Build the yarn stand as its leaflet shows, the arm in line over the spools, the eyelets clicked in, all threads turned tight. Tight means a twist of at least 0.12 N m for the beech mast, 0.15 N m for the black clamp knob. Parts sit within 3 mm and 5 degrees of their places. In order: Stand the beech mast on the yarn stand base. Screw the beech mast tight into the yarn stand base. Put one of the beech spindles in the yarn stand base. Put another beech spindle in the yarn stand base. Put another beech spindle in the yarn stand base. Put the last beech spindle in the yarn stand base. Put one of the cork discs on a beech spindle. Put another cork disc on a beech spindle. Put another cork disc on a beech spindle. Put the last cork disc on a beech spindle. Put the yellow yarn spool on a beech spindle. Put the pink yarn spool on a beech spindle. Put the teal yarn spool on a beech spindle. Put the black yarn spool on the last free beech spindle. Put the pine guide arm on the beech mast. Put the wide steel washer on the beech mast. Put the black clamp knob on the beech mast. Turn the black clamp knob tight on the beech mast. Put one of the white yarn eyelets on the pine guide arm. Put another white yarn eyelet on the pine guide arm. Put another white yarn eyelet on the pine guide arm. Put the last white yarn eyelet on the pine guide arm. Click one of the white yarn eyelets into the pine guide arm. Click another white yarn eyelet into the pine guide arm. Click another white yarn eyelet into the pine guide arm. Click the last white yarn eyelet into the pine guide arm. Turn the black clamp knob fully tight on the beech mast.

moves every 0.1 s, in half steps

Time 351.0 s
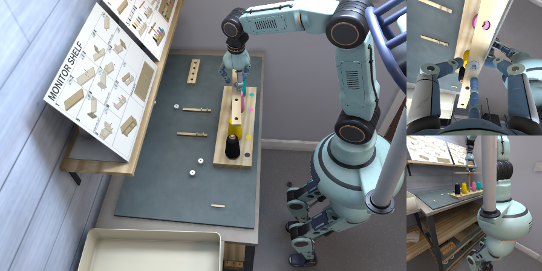C553 R516734484501600499595499468047t500468647i527516646m473515647e586645441

R500500500500414500500
R500500500500398500500
R500500500499392502500
R500500500497392501500
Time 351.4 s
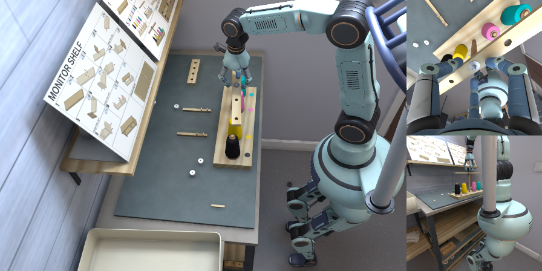C553 R516734484501600499592499539048t500468647i528516646m472516647e586645441

R500500500500392500500
R500500500500390500500
R500500500500392500500
R500500500500394500500
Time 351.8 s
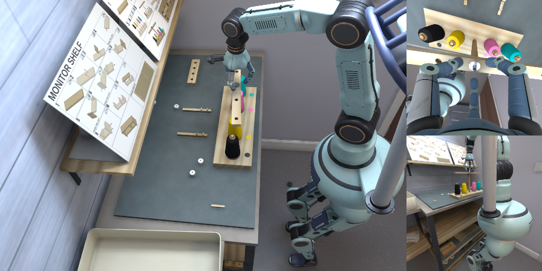C553 R516734484501600500534500594048t500468647i528516646m472516647e586645441

R500500500498400499500
R500500500498438499500
R500500500500478500500
hold
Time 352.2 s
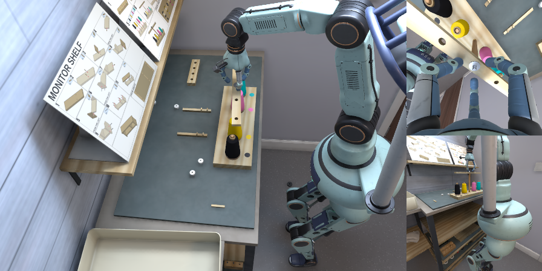C553 R516734484501600499486501599048t500468647i528516646m472516647e586645441

hold
Rt500506500i495497500m506497500
Rt500512500i490494500m511494500
Rt500512500i490494500m511494500
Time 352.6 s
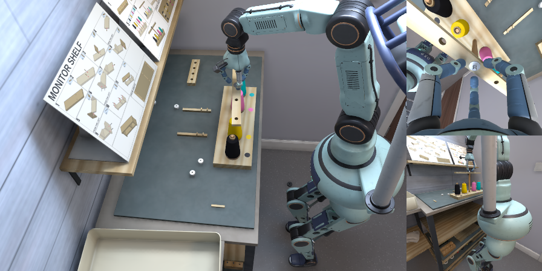C553 R516734484501600499486501599039t500473647i524514647m476514647e586645441

Rt500503500i498499500m502499499
Rt500508497i490494496m511493495
Rt500503500i496498500m503498500
Rt500509497i490494496m511494496
